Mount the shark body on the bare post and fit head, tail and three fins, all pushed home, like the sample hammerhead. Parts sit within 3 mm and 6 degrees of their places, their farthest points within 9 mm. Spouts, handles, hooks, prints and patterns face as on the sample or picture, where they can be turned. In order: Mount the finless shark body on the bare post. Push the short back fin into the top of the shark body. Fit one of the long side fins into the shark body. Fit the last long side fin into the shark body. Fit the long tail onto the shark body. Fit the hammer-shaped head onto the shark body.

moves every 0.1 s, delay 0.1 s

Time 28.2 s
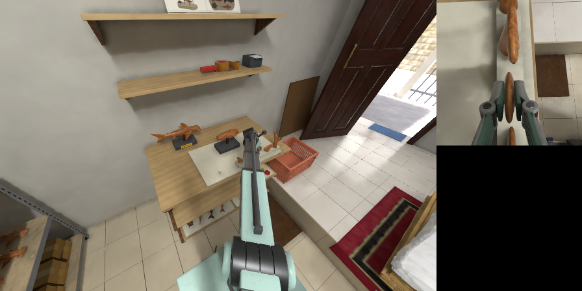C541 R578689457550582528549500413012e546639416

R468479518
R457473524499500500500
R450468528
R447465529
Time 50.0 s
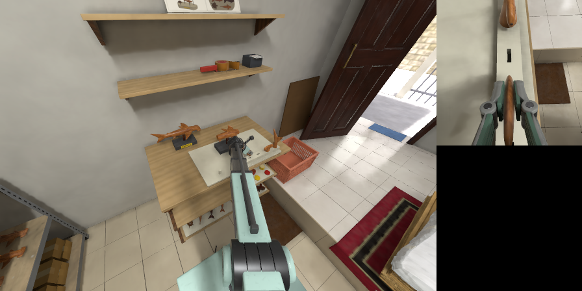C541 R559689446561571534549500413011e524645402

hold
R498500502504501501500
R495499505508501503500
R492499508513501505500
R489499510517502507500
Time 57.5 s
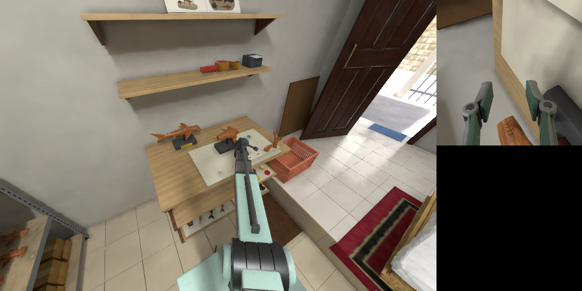C541 R559678469541549577462586465043e534646400

R556489508484509515500
R556488508483509514500
R555488509483509514500
R554488509483508514500
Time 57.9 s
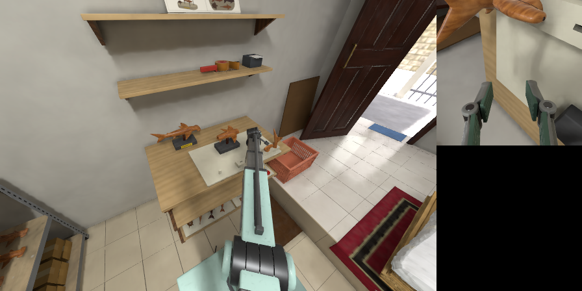C541 R578674471538570561444570455043e552633412

R553489509484508515500
R551490509484508515500
R548492509483508514500
R544494509483507514500
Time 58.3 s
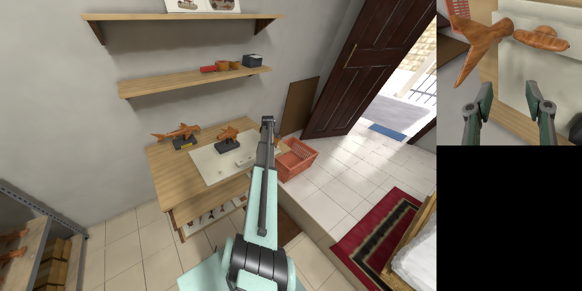C541 R596671474529586542429549450043e572622426

R540496509483507514500
R536500508483507514500
R530502507483507514500
R522505505483506513500
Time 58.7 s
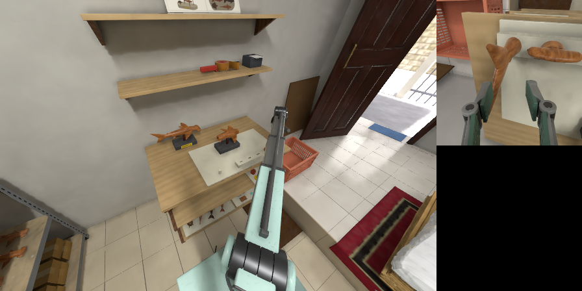C541 R611669477516596522418525449043e592615442

R514508504485505512500
R508510502488504509500
R503510501493502506500
R501507500496501503500
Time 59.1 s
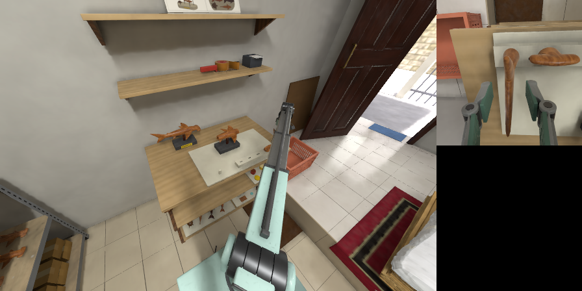C541 R617671479503600503413504452043e605616454

hold
R500502500
hold
hold
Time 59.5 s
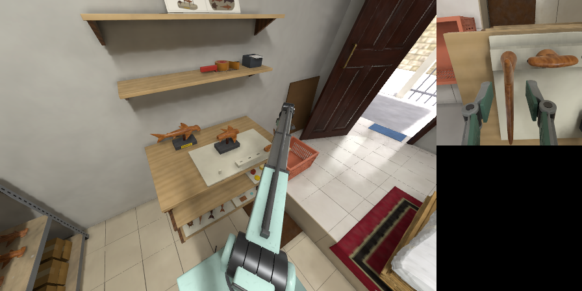C541 R617673479500600500412500452043e607617456

R500509500
R501518499
R501524499
R501523499500499500500
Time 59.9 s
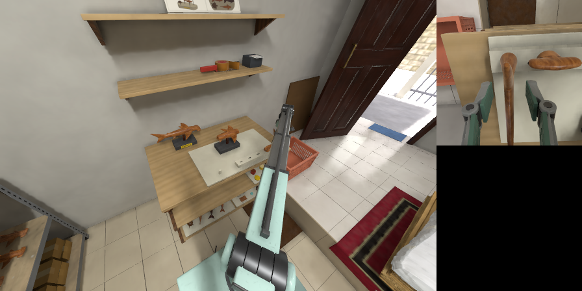C541 R617677478500600500412500452043e607619456

R501520499
R500517500
R500514500
R500510500
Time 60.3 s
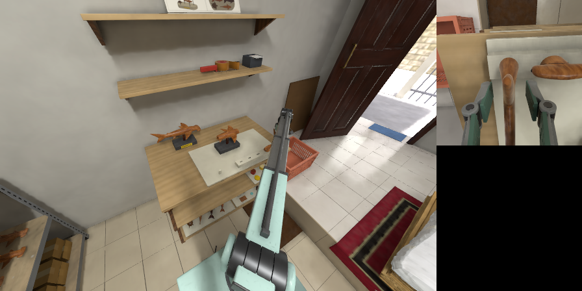C541 R618684478500600500413500452043e607626456

R500506500
hold
hold
R500500500500500500460
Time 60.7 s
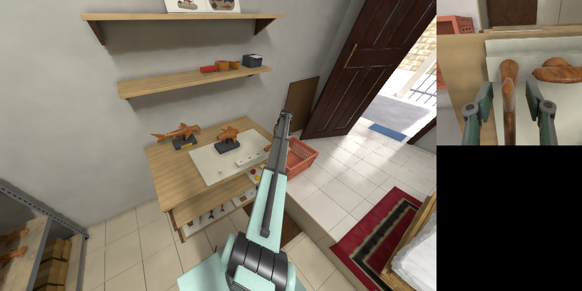C541 R618686478500600500413500451043e607628456

R500500500500500500460
R500500500500500500460
hold
R500500500500500500472
hold
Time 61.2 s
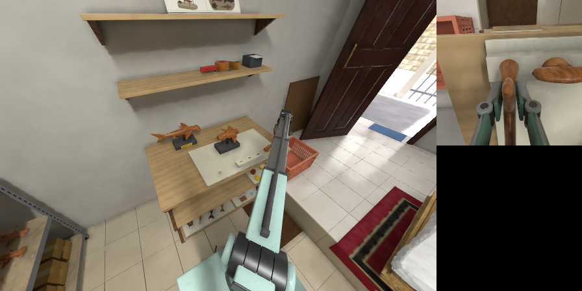C541 R618686478500600500413500452016e607628456

R500498500
R500494500
R500488500
R500481500
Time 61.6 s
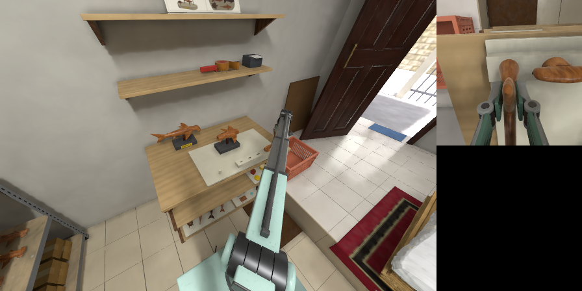C541 R618685478500600500413500452016e607628456

R500475500
R500469500
R500472500
R500482500
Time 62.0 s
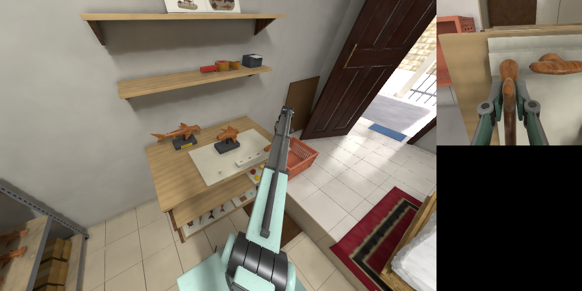C541 R618678478500600500413500452016e607621456

hold
R500499500
hold
hold
R492496500502504498500
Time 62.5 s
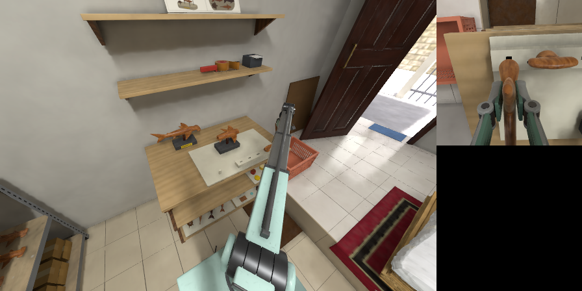C541 R618673478500600500413500452016e607617456

R482491501503507496500
R468486501506512494500
R457483501508516492500
R450482499509519490500
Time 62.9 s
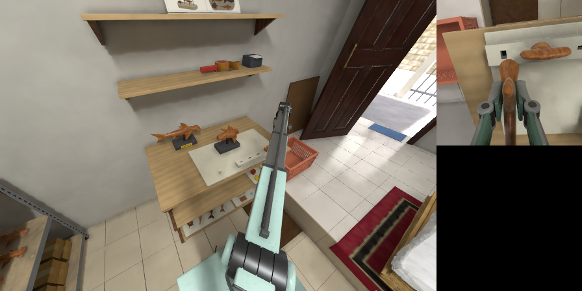C541 R611670479505600504408506460016e601615454

R447482498510519490500
R447485495510519490500
R448487493511519490500
R448488490512519490500
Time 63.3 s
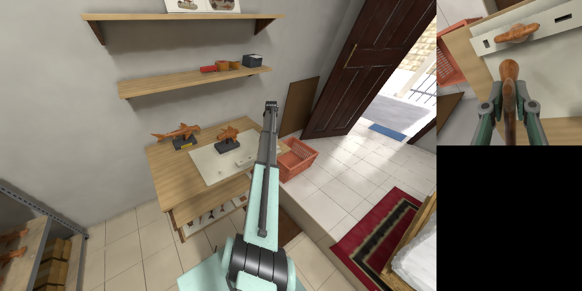C541 R593664478519597512404521484016e578611448

R448488487512518490500
R449490484512518490500
R450491482513518490500
R450493480513518490500
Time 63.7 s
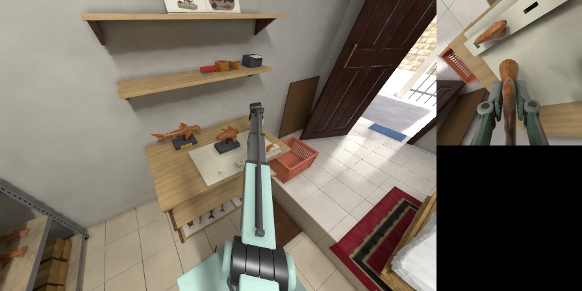C541 R575661473534592520406533509016e554610439

R449494477514517490500
R448495475514517490500
R446497474515516490500
R445499474516516490500
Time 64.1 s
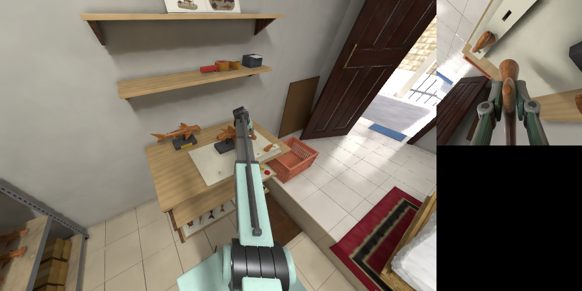C541 R557659465550583526415541534016e531613427

R442502473516515490500
R439504474516514490500
R437506476517513490500
R436509479517513491500
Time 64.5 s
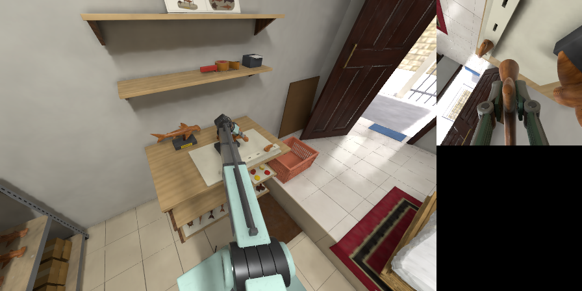C541 R537659456565570530428542555016e507619416

R435512482517512491500
R434513486517510491500
R433515490517509491500
R433517494517508491500
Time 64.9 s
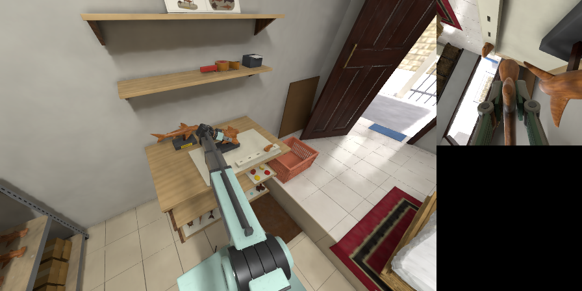C541 R514663450576555534441536572016e482629408

R434518498518507490500
R435519503519505490500
R436520507520504489500
R442519511520502489500
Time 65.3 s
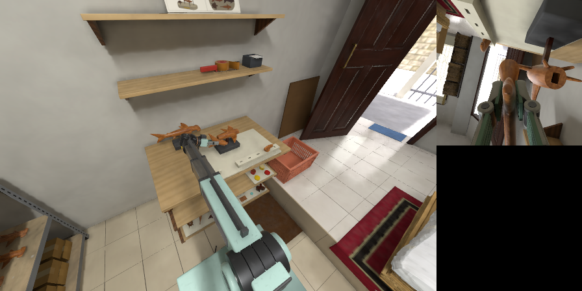C541 R491669450585538538451526584016e457643407

R449518514521500489500
R462515515520498490500
R473512515520496491500
R486508513517494493500
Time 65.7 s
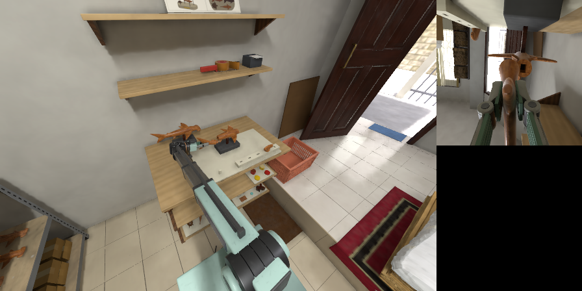C541 R475675455588516544454511588016e439659409

R495505510513493494500
R502501507509495496500
R505500506505497498500
R505500504503498499500
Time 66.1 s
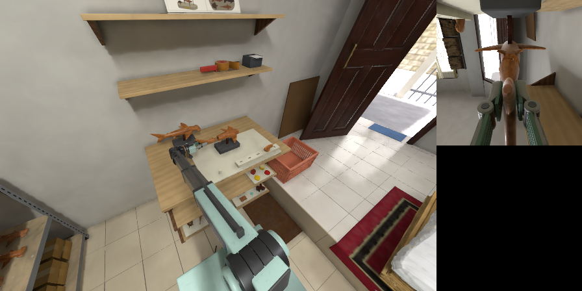C541 R473677458586503551449501586016e437668409

R503500502
hold
hold
R501500503499501500500
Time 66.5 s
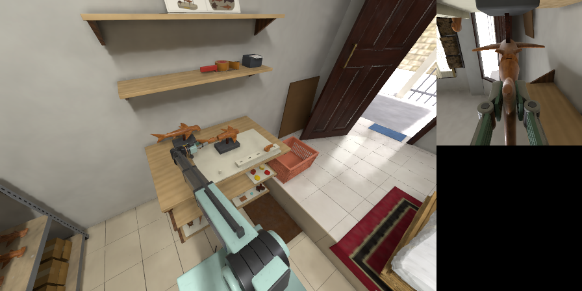C541 R474677459585502553447499585016e438669409

R503501506499503499500
R505501507
R506501507
R506500507500501500500
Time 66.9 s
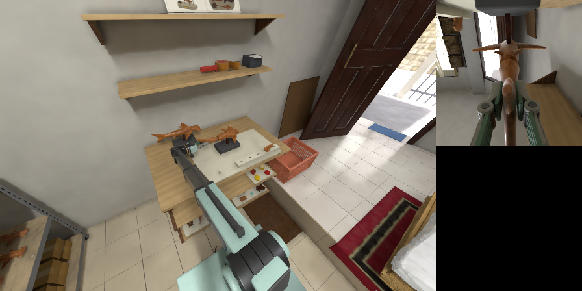C541 R475677461586501551449500586016e438670411

R506500509500502500500
R506500509
R508500509
R511500508
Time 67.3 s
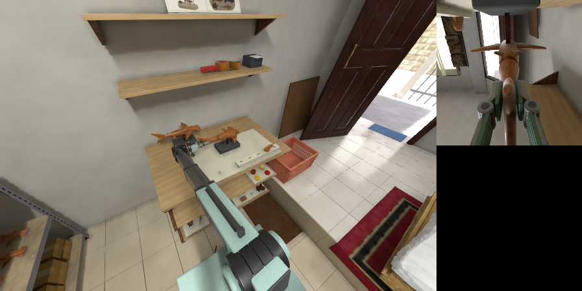C541 R476677463587501549451501587016e439670415

R512500508
R513500508
R513501508
R513501508500500500500
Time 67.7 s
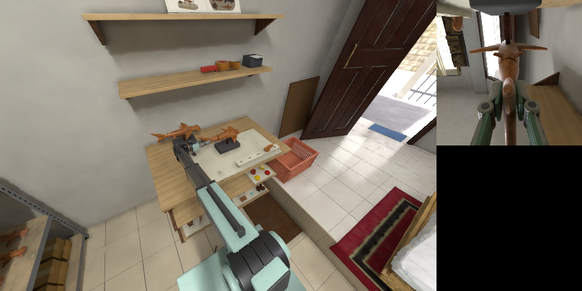C541 R479677465587501548452501588016e441670416

R513501507
R511500506
R508500504
R503500502
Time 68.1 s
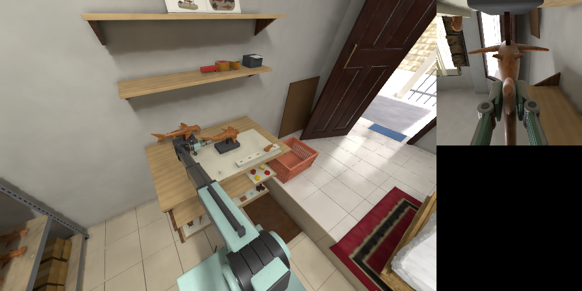C541 R481677466588501548452500588016e443670418

R499500499
R497500499
R497500498
R497500498
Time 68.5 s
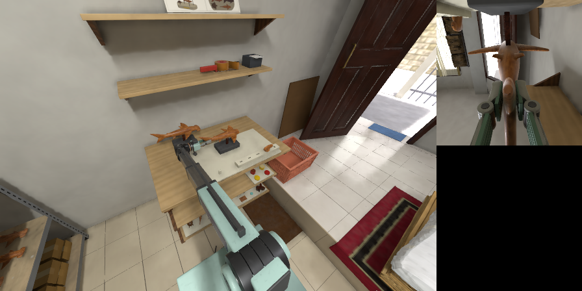C541 R480677465588501548452500588016e442670417

hold
hold
R498500499500500500521
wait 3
R496500498
R495500497
R489500494
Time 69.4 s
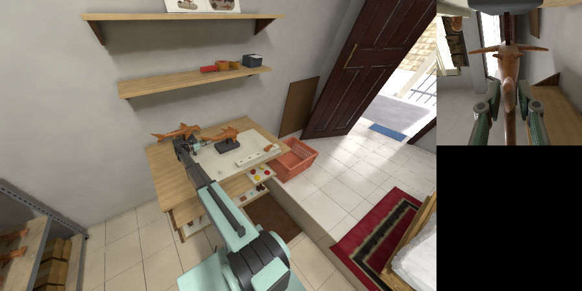C541 R480677465588501548452500588034e442670417

R481500488499500501500
R469499476497499504500
R468499464495499509500
R491499457493498513500
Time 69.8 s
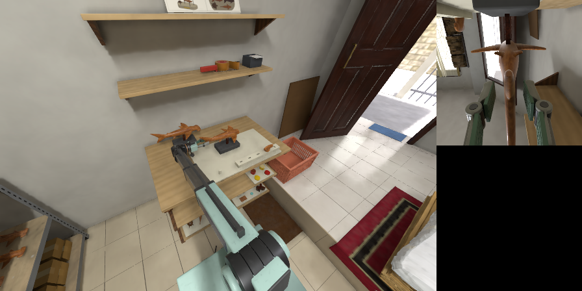C541 R474677461587503549451501587037e437669413

R521499456491498515516
R548499464491498515500
R561499474492499513500
R567499484493499511500
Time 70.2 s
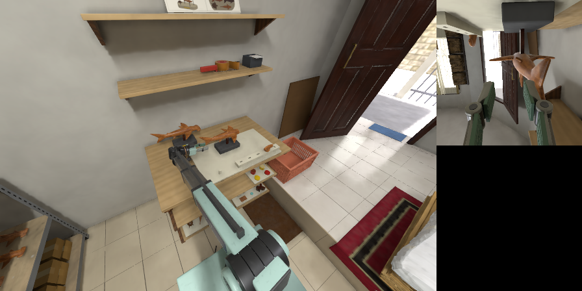C541 R477677447584521550449501586043e442659399

R570500491494500510500
R571499497494500510500
R571499501495500510500
R570499505495500509500
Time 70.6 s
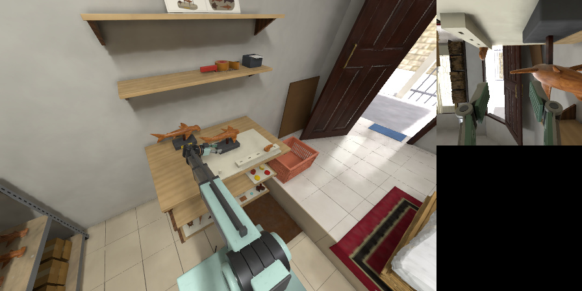C541 R500677443580536548449501586053e465651394

R570499508495500508500
R569499511495500508500
R569498513495500508500
R569499515495500508500
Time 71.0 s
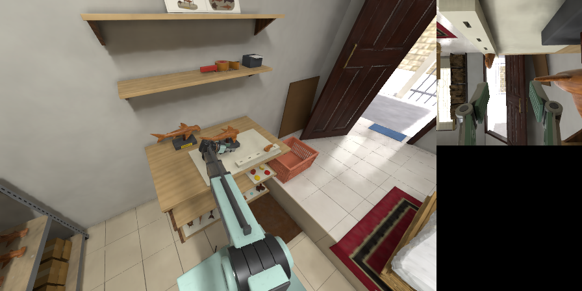C541 R525676445576547545448501586053e488645396

R569499516495500508500
R568500518495501508500
R568500518495501509500
R568502519495501509500
